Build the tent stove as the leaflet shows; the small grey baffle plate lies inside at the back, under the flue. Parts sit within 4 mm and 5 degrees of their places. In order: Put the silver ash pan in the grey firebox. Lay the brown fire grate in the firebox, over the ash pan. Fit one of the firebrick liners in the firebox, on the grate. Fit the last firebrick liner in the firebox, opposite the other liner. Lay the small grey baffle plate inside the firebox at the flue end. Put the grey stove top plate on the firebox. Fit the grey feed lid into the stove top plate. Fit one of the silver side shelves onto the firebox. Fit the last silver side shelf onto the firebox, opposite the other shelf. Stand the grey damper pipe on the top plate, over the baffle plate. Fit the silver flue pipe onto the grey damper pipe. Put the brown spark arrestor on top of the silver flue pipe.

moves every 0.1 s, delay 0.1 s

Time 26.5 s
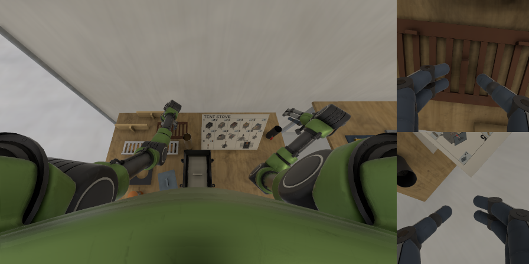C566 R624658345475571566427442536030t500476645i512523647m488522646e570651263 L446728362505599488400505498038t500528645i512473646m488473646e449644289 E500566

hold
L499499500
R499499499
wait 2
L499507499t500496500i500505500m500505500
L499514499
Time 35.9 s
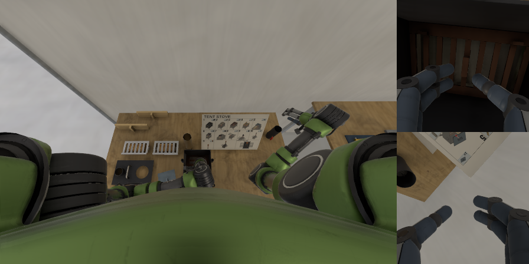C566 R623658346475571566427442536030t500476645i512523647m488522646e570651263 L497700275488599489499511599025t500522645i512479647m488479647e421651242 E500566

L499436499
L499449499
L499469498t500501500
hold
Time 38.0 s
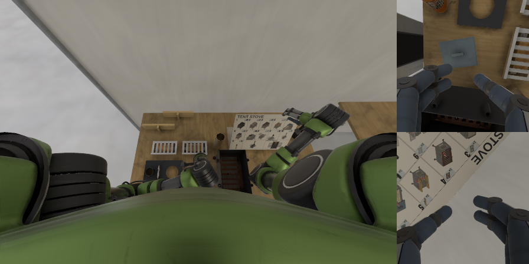C566 R624657345476571566427442536030t500476645i512523647m488522646e573651263 L498675275488599489499511599030t500524645i512477647m488477647e431652244 E500566

hold
hold
hold
hold
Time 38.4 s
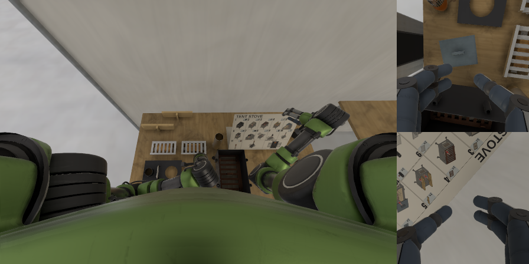C566 R623658346475571566427442536030t500476645i512523647m488522646e569651263 L497675275488599489498511599030t500524645i512477647m488477647e427652244 E500566

hold
hold
hold
hold
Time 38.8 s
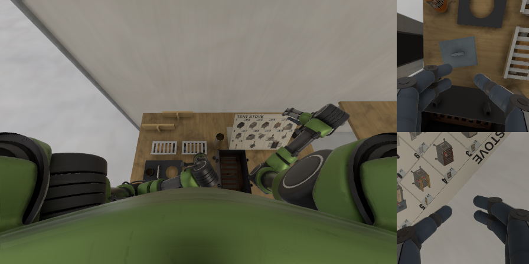C566 R623658345476571566427442536030t500476645i512523647m488522646e570651263 L497675275488599489499511599030t500524645i512477647m488477647e428652244 E500566

hold
hold
R487499506500498499500t500499500i500501500m500502500 L491496509501495500500
R474500514500495499500 L481491520502490499500
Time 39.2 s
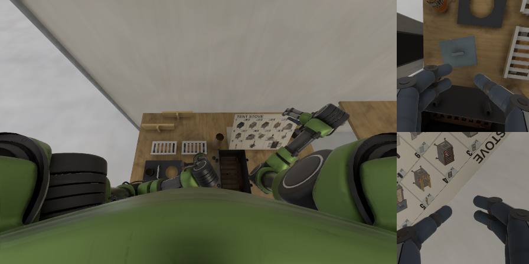C566 R623658346475571566427442536030t500476645i512523647m488522646e570651263 L497675275488599489499511599030t500524645i512477647m488477647e428652244 E500566

R455501525499491498500m500501500 L467485537504481499500
R440501534498488498500 L454480550505474498500
R429503538498486497500 L445476560507467497500
R425505539497486498500 L438473564507463496500
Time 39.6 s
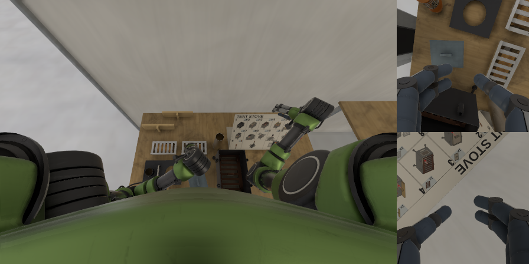C566 R609659354470573562422444529032t500475645i512524647m488524646e567651264 L487670288492599490477508597030t500524645i512477647m488477647e427652240 E500566

R423509538496486498500 L435472564508461495500
R423512536495486499500 L433471563508462494500
R421515534494487498500 L431471560509463493500
R421517532494487498500 L429470558509465492500
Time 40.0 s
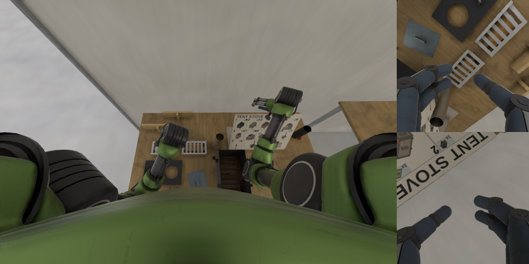C566 R583662367463576553417447519032t500475645i512524647m488524646e563651269 L466661309502600496438504579030t500524645i512477647m488477647e435653237 E500566

R420518530494488497500 L426468553511467490500
R420519527494489497500 L424465549513470489500
R419520524493490496500 L422462544515472489500
R418521521493490495500 L421460540516474490500
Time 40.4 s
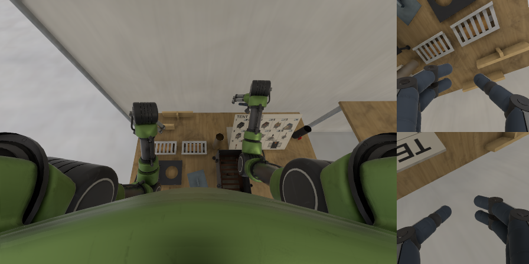C566 R556669377460581541413451511032t500475645i512524647m488524646e557649276 L443650327514598511414506551030t500524645i512477647m488477647e443654248 E500566

R415522519494490493500 L421459536517477491500
R412524517495490492500 L421458533518480492500
R409524515496490491500 L420457530517482494500
R408523513498490490500 L419456528516484495500
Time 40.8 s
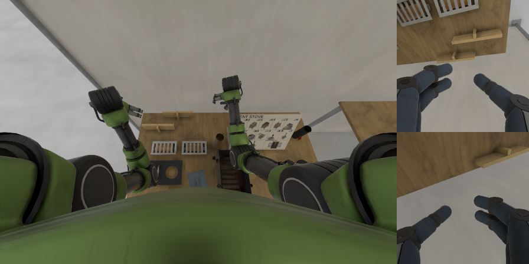C566 R528677383462587531409459504032t500475645i512524647m488524646e549646284 L417637340519592533405510529030t500524645i512477647m488477647e439652264 E500566

R407522511500490490500 L419456526515486496500
R407521508502490490500 L419456524514488497500
R407520506504489490500 L420457522512489498500
R408518504506489490500 L420456521511491499500
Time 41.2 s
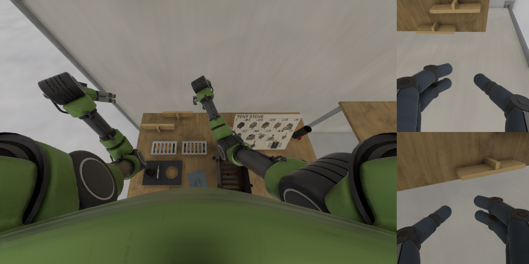C566 R501684387469591526405469495032t500475645i512524647m488524646e535639292 L393624349518585549402511516030t500524645i512477647m488477647e425646278 E500566

R411516502508488491500 L423458520510492499500
R417514500509488493500 L429460518509493499500
R433510497509490495500 L443467514507494499500
R451506497507492497500 L459475510506496499500
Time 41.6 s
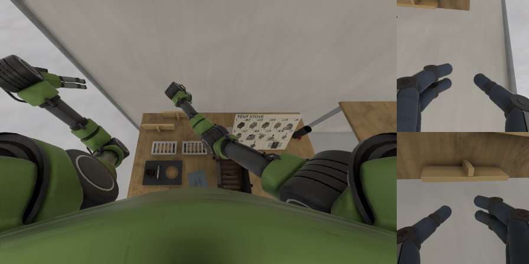C566 R468691389476592530404482479032t500475645i512524647m488524646e518629298 L365609357514578561401512507030t500524645i512477647m488477647e408637287 E500566

R473503497 L478485505
L491492501
R498499499501499501500
hold
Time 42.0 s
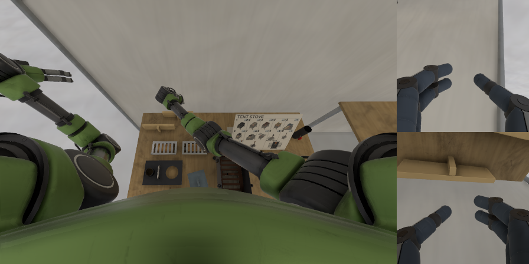C566 R458692388477591533405485473032t500475645i512524647m488524646e510623300 L356604360513575564401513506030t500524645i512477647m488477647e401631289 E500566

hold
hold
hold
R502499499
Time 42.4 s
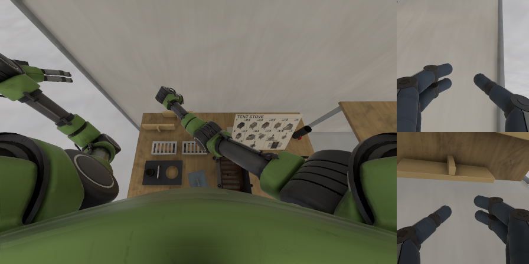C566 R458692388476591534405485472032t500475645i512524647m488524646e510624299 L356604360513575564401513505030t500524645i512477647m488477647e401631289 E500566

R504499499 L503499498
hold
hold
hold
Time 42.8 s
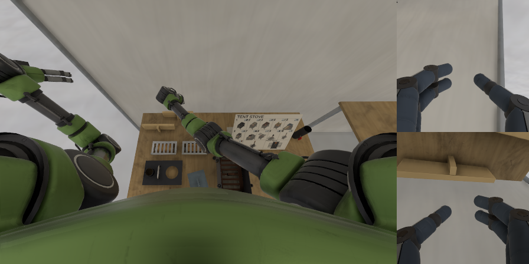C566 R459692388476591534405485472032t500475645i512524647m488524646e511624299 L356604359513575564401513505030t500524645i512477647m488477647e401632289 E500566

hold
R501500499 L501500499
R501505499e498503502 L501505499e500506501
R501513499e498512502 L502513499e500514501
R501522498e498520502 L502522499e501523500
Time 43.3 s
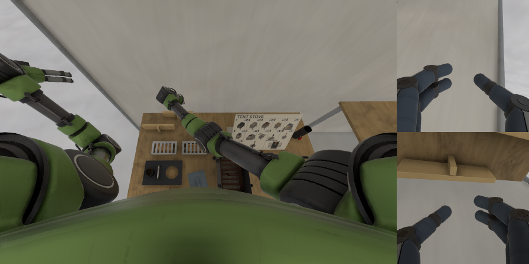C566 R459692388476591533405485472032t500475645i512524647m488524646e511623299 L356605359513575564401513505030t500524645i512477647m488477647e401631289 E500566

R501529499e498522502 L501529499e502528499
R501530499e498523503 L501530499e503529498
R501528499e498523502 L501528499e502528499
R501525499e499524502 L501525498e500526501
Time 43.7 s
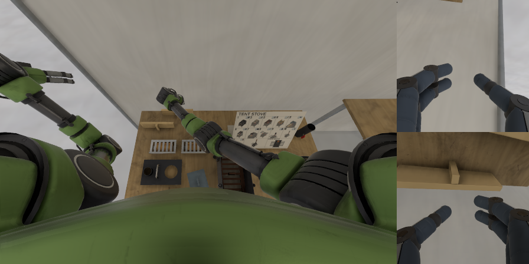C566 R459694388476591533405485473032t500475645i512524647m488524646e510622299 L356606359513575564401513505030t500524645i512477647m488477647e402631288 E500566

R501526498e498524502 L501525498e500526501
R501525498e499524502 L501525499e500526501
R501525499e499524502 L501524499e500526501
R501522499e499525501 L501522499e499524502
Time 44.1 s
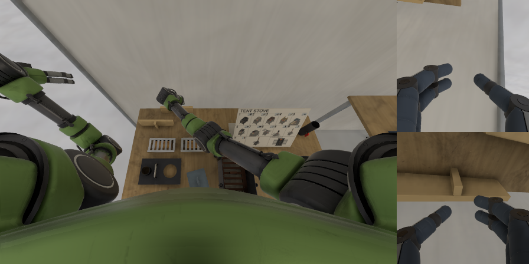C566 R458694388476591534405485473032t500475645i512524647m488524646e510623299 L356606359513575564401513505030t500524645i512477647m488477647e402632288 E500566

R502517499e500524501 L501516499e497521504
Re500516501
hold
hold
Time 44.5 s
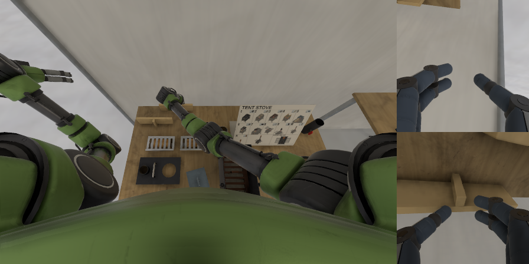C566 R459692388476591533405485472032t500475645i512524647m488524646e511624299 L356604359513575564401513505030t500524645i512477647m488477647e401631289 E500566

hold
hold
hold
R500508499
R500517499500501500500
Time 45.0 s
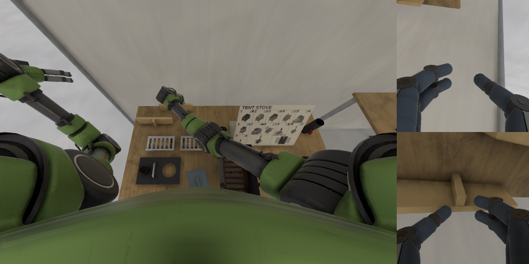C566 R459692388476591533405485472032t500475645i512524647m488524646e511624299 L356604359513575564401513505030t500524645i512477647m488477647e401631289 E500566

R501524498
R501524498
R501517498
hold
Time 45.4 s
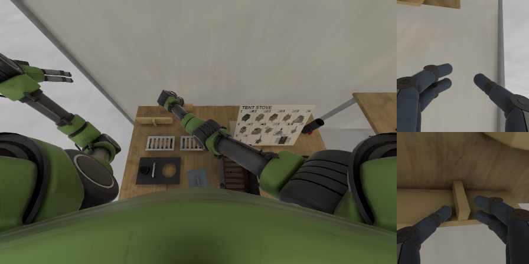C566 R459700388476591534405485473031t500475645i512524647m488524646e509622301 L356604359513575564401513505030t500524645i512477647m488477647e401631289 E500566

hold
hold
hold
Rt500504500i500495500m500495500
hold
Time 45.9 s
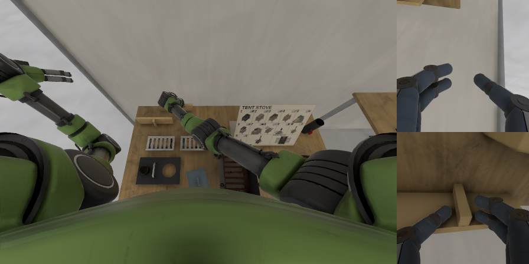C566 R458701388476591534405485473031t500475645i512524647m488524646e508620302 L356604359513575564401513505030t500524645i512477647m488477647e401631289 E500566

Rt500504500i500495500m500495500
Rt500504500i500495500m500495500
Rt500504500i500495500m500495500
Rt500504500i500495500m500495500
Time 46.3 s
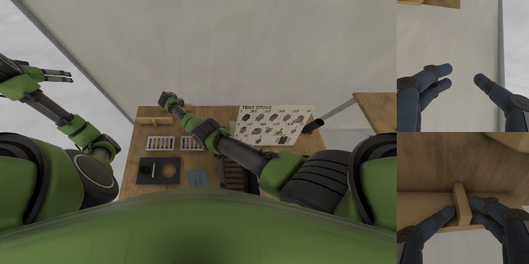C566 R459701388476591534405485473020t500481645i512517647m488518647e508620301 L356604359513575564401513505030t500524645i512477647m488477647e401631289 E500566

Rt500504500i500495500m500495500
Rt500504500i500495500m500495500
Rt500499500i500499500m500495500
Rt500505498i500495498m500496498
Rt500517492i500487494m500488494
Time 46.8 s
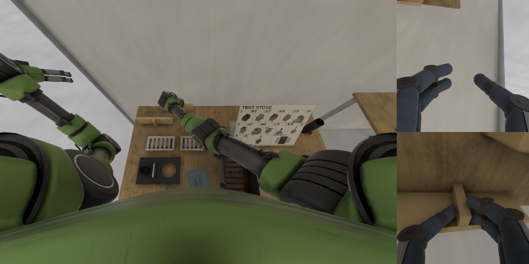C566 R458701388476591534405485473013t500484646i512513647m488513647e508620302 L356604359513575564401513505030t500524645i512477647m488477647e401631289 E500566

Rt500527486i500480490m500481490
R501495499t500521490i500486494m500483492
R501488499t500519491
R501475499
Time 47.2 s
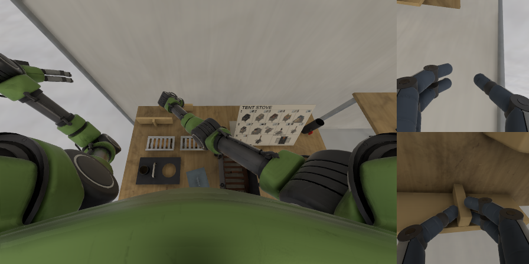C566 R459701388476591533405485473008t500487644i512510646m488512646e508621301 L356604359513575564401513505030t500524645i512477647m488477647e401631289 E500566

R501461499
R501449499t500520490i500485493m500482492 L502499498
R501442499t500522488i500484492m500478489
R501445499t500523487i500490495m500474487
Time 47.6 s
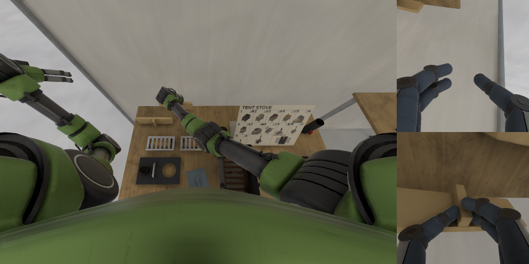C566 R459693388476591534405485473005t500488643i512506644m488513647e511624299 L356604359513575564401513505030t500524645i512477647m488477647e401631289 E500566

R501451499i500495499m500469484 L501499499
R501464499t500520489i500491495m500470484
R501479499t500519490
hold
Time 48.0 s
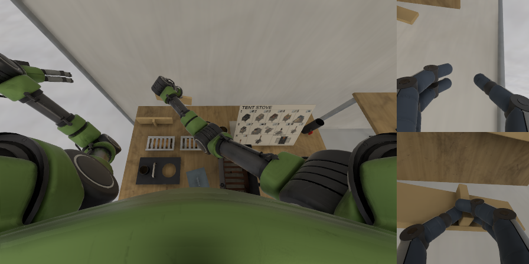C566 R459674388476591533405485473000t500492642i512499641m488515647e511625298 L356604359513575564401513505030t500524645i512477647m488477647e401632289 E500566

hold
R501498499
Ri500492496m500469483
hold
B496495500
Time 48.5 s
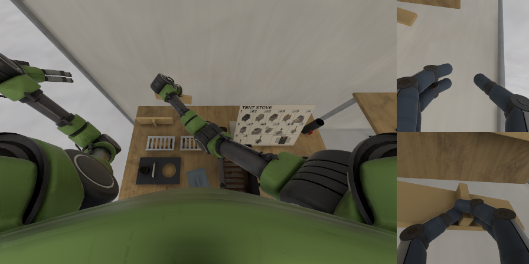C566 R459672388476591533405485473000t500492642i512498640m488515647e511625298 L356604359513575564401513505030t500524645i512477647m488477647e401632289 E500566

B490485500
B482473500
B475463500
Rt500518491m500468482 B469454500
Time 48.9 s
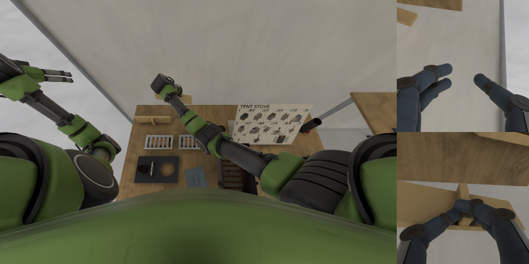C566 R460673387477591533405485473000t500492642i512498640m488515647e515625296 L357605359514576564401513505030t500524645i512477647m488477647e405632287 E500566

B465448499
B463445499
B462445500
B464447500
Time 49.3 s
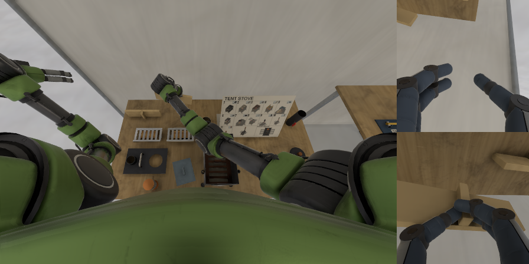C566 R459672388476591533405485473000t500491642i512497640m488515647e514625296 L357604359513575564401512505030t500524645i512477647m488477647e404632287 E500566

B466451500
B471457499
B476465500
Rt500518492m500467481 B483475500
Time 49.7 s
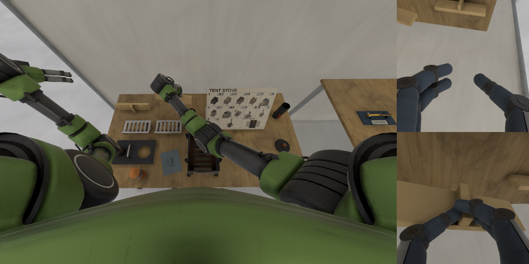C566 R458672388476591534405485473000t500491642i512497640m488515647e510625299 L356604360513575564401512505030t500524645i512477647m488477647e400632290 E500566

B491487500
hold
hold
Ri500491495m500467480
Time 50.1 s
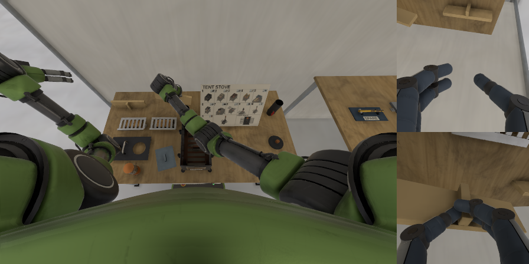C566 R458672389476591534405485473000t500491643i512497641m488515647e509625300 L356604360513575565401512505030t500524645i512477647m488477647e400632290 E500566

hold
hold
hold
hold
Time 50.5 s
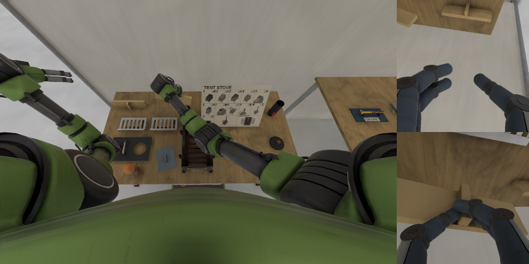C566 R459672388476591533405485473000t500491643i512497640m488514647e511625298 L357604359513575564401513505030t500524645i512477647m488477647e401632289 E500566

hold
hold
hold
hold
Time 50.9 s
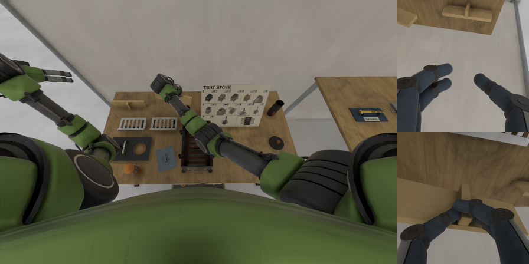C566 R458672388476591533405485473000t500491643i512496641m488514647e511625298 L356605359513575564401513505030t500524645i512477647m488477647e401632289 E500566

hold
R503491494502495497500
R505482487504489495500
R509468475505480494500
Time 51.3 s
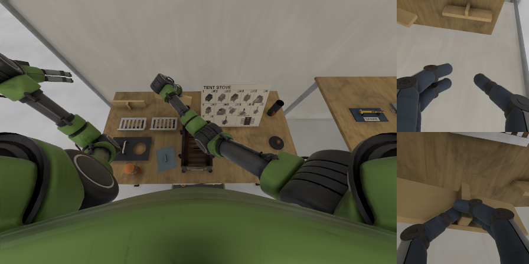C566 R459672388476591533405486472000t500491643i512496641m488514647e511625298 L356604359513575564401513505030t500524645i512477647m488477647e401632289 E500566

R513457465505474495500m500466479
R517450456504469497500
R519448452502467499500
R520451450501466500500
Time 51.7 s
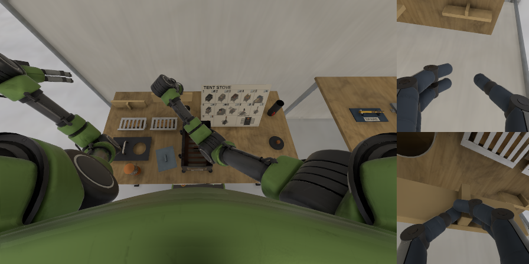C566 R462660378473591532415493448000t500491643i512496640m488514647e517634289 L356604359513575564401513505030t500524645i512477647m488477647e401632289 E500566

R520454449500466500500
R521460448500466500500
R523464446500466500500
R524469444500466500500
